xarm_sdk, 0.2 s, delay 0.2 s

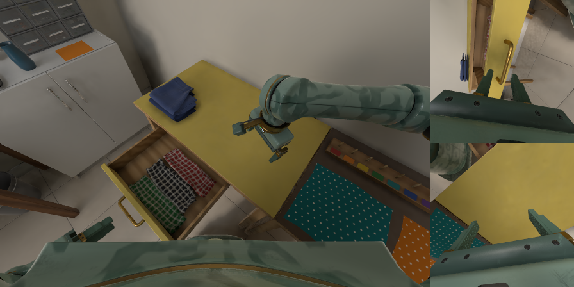R 418 -142 893, 15 -6 -99, 87 47 11, 108. L 210 345 726, 69 -58 -43, -32 28 -90, 39. Base. Head 0 58. Camera 156 0 1307, 53 0 -85, 0 -100 0
right.set_servo_cartesian([417.6, -141.8, 892.9, 173.7, 6.9, 117.6])
right.set_gripper_position(831)
left.set_servo_cartesian([209.6, 345.3, 726.3, -115.4, 0.4, -130.5])
left.set_gripper_position(300)
base.move(0.0, 0.0, 0.0)
head.move(-0.1, 57.9)

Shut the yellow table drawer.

right.set_servo_cartesian([431.3, -171.7, 893.1, 173.1, 7.7, 116.2])
left.set_servo_cartesian([224.3, 331.6, 707.9, -115.1, 0.9, -131.1])
